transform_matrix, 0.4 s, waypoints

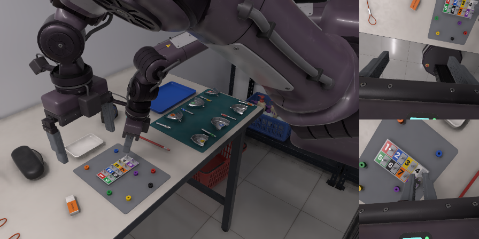R 571 149 61, 25 19 -95, 59 -81 0, 13. L 464 345 261, 0 0 -100, 0 -100 0, 110. Camera 56 604 609, 48 -68 -56, -82 -57 0
right matrix: 0.767 0.591 0.249 0.571 0.561 -0.806 0.187 0.149 0.312 -0.004 -0.950 0.061; gripper: 0.013
left matrix: 1.000 0.001 -0.002 0.464 0.001 -1.000 -0.002 0.345 -0.002 0.002 -1.000 0.261; gripper: 0.110

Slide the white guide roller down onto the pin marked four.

right matrix: 0.767 0.591 0.251 0.581 0.560 -0.807 0.188 0.149 0.313 -0.003 -0.950 0.049; gripper: 0.000
left matrix: 1.000 0.001 -0.001 0.464 0.001 -1.000 -0.001 0.344 -0.001 0.001 -1.000 0.261
